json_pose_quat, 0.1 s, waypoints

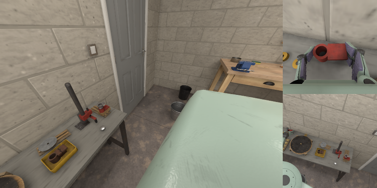R 811 575 29, 73 30 -62, 38 -92 0, 84. Base. Camera 209 -70 609, 49 -65 -58, -80 -61 0
{"arm": {"position": [0.811, 0.575, 0.029], "rotation": [0.084, -0.882, -0.175, -0.428], "gripper": 0.084}, "base": [0.000, 0.000, 0.000]}

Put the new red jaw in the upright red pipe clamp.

{"arm": {"position": [0.811, 0.575, 0.045], "rotation": [0.087, -0.881, -0.177, -0.430], "gripper": 0.072}}
